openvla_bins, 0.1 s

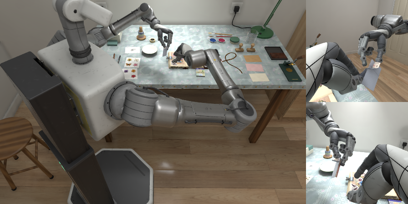R 123 -251 1224, -44 23 87, 27 -89 37, 19, tips 14 25 135, 16 72 136, 7 47 77, -11 43 71. L 72 -315 1277, 3 100 6, -93 1 37, 0, tips 19 -53 131, 17 -61 136, 7 -48 68, -11 -46 60. Camera 1666, 0 -67 -75

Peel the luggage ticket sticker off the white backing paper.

129 126 128 130 121 138 27 128 128 128 128 128 128 128 128 129 128 128 128 128 128 129 119 128 121 0 128 132 131 128 125 130 128 128 128 128 128 128
